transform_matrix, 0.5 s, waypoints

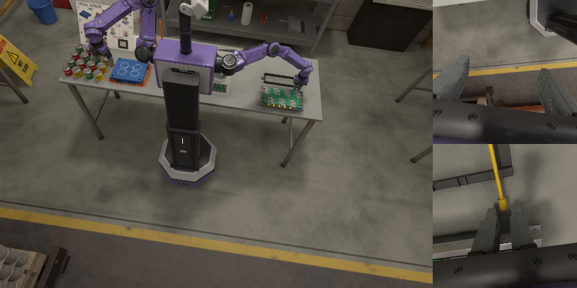R 304 -765 36, 0 0 -100, -1 -100 0, 20. L -7 472 356, 0 0 -100, -29 -96 0, 94. Base. Camera -1134 -247 1525, 51 0 -86, 13 -99 7
right matrix: 1.000 -0.005 -0.004 0.304 -0.005 -1.000 0.000 -0.765 -0.004 0.000 -1.000 0.036; gripper: 0.020
left matrix: 0.956 -0.294 -0.001 -0.007 -0.294 -0.956 0.001 0.472 -0.001 -0.001 -1.000 0.356; gripper: 0.094
base: 0.000 0.000 0.000

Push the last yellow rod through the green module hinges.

right matrix: 1.000 -0.007 -0.003 0.303 -0.007 -1.000 0.002 -0.766 -0.003 -0.002 -1.000 0.020
left matrix: 0.955 -0.297 -0.003 -0.007 -0.297 -0.955 -0.003 0.472 -0.002 0.003 -1.000 0.356
